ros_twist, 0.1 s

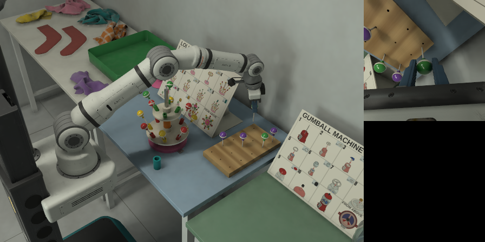R 777 -218 157, 19 -2 -98, 62 77 11, 28. Base. Camera -301 -1086 1191, 48 60 -64, 78 -62 0

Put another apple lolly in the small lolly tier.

twist: {linear: {x: -0.203, y: 0.017, z: 0.133}, angular: {x: 0.15, y: -0.14, z: -0.16}}
gripper: {position: 0.022}
cmd_vel: {linear: {x: 0.000, y: 0.000}, angular: {z: 0.00}}
